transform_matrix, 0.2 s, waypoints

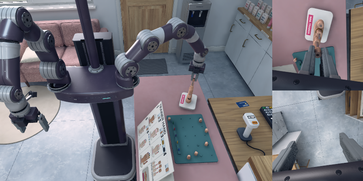R 341 -230 409, 0 0 -100, 0 100 0, 94. L -114 636 253, 1 0 -100, 38 93 0, 16. Base. Camera 834 220 1105, -71 1 -70, 4 100 -3
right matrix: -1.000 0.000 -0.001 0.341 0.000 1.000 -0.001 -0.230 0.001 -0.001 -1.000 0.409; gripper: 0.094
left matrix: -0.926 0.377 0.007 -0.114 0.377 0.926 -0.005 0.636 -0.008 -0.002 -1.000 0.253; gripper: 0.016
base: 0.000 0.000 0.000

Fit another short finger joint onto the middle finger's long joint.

right matrix: -1.000 0.000 -0.001 0.341 0.000 1.000 0.000 -0.230 0.001 0.000 -1.000 0.409
left matrix: -0.926 0.377 0.008 -0.115 0.377 0.926 -0.005 0.636 -0.009 -0.002 -1.000 0.250; gripper: 0.000
